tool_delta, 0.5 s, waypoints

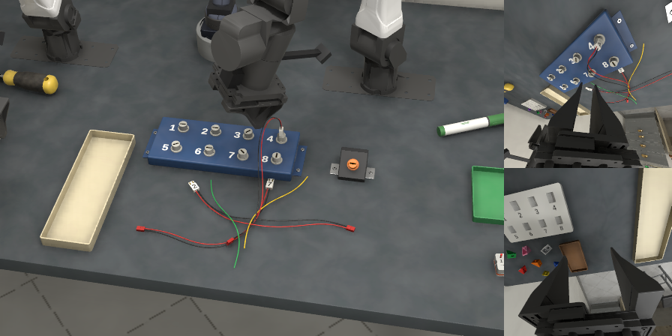R -449 884 942, 0 100 1, 98 0 -20, 75. L -20 906 973, -36 93 -3, 43 14 -89, 20. Camera 1000, -2 72 69, 100 3 0

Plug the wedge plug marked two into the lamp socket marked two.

R500500500 L444506524485505441500
